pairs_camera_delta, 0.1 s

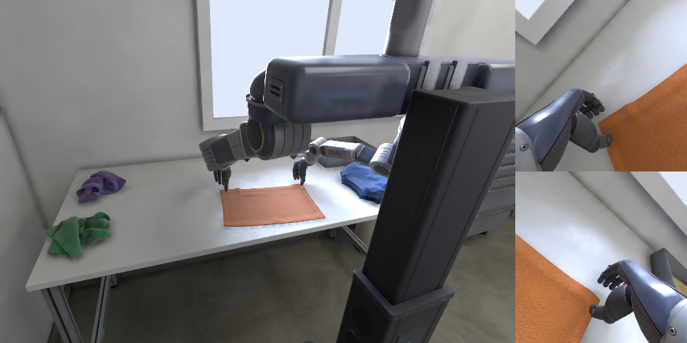R 202 41 1378, -3 91 41, -33 -40 86, 44, tips 15 17 124, 21 76 125, 4 77 125, -12 77 122, -28 79 109. L -145 63 1297, -3 91 42, 13 42 -90, 45, tips 15 -17 124, 21 -77 125, 4 -77 125, -13 -77 122, -28 -79 109. Base. Camera 1491, 4 -89 -46

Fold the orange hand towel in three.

R: position x=-1 y=-1 z=+0 rotation rx=+0.1 ry=-0.1 rz=-0.1 grip=+1 thumb thumb_x=+0 thumb_y=+0 thumb_z=+0 index index_x=+0 index_y=+0 index_z=+0 middle middle_x=+0 middle_y=+0 middle_z=+0 ring ring_x=+0 ring_y=+0 ring_z=+0 little little_x=+0 little_y=+0 little_z=+0 | L: position x=-1 y=+0 z=+1 rotation rx=+0.0 ry=+0.0 rz=+0.1 grip=-1 thumb thumb_x=+0 thumb_y=+0 thumb_z=+0 index index_x=+0 index_y=+0 index_z=+0 middle middle_x=+0 middle_y=+0 middle_z=+0 ring ring_x=+0 ring_y=+0 ring_z=-1 little little_x=+0 little_y=+0 little_z=+0 | base forward=+0 left=+0 turn_left=+0.0
